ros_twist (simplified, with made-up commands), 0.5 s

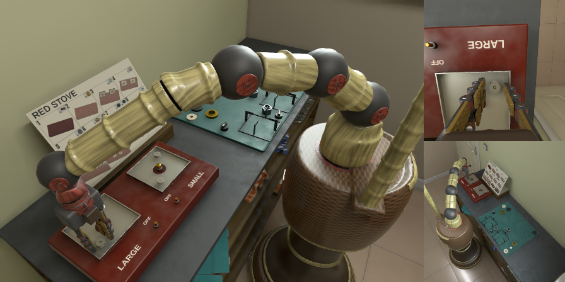R 659 493 107, 0 -1 -100, 23 97 -1, 37. Base. Camera 235 768 816, 24 -70 -67, -95 -31 -2

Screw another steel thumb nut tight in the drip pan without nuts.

twist: {linear: {x: 0.000, y: -0.001, z: -0.008}, angular: {x: 0.00, y: 0.00, z: 1.30}}
gripper: {position: 0.011}
cmd_vel: {linear: {x: 0.000, y: 0.000}, angular: {z: 0.000}}
